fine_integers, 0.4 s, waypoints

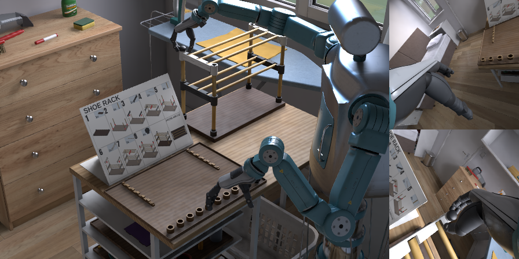R 585 -543 346, -1 0 -100, 93 -36 -1, 34, tips 15 23 124, 24 71 126, 6 72 124. L 443 311 234, 0 0 -100, -100 0 0, 96, tips 15 12 123, 21 -106 124, 4 -106 125. Base. Camera 556 1741 1362, -1 -85 -52, -100 1 0
58519,-54314,34604,-25892,-17692,146,3416,1515,2250,12411,2356,7130,12569,649,7202,12424,44265,31136,23409,-22211,22212,-22,9600,1518,1201,12309,2119,-10567,12424,410,-10620,12529,0,0,0

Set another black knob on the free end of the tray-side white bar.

58656,-53158,36814,-25481,-18180,264,3835,1513,2035,12408,2354,7342,12568,689,7344,12587,44340,31058,23360,-22213,22216,3,9600,1518,1201,12309,2119,-10566,12424,411,-10620,12529,-2,2,1
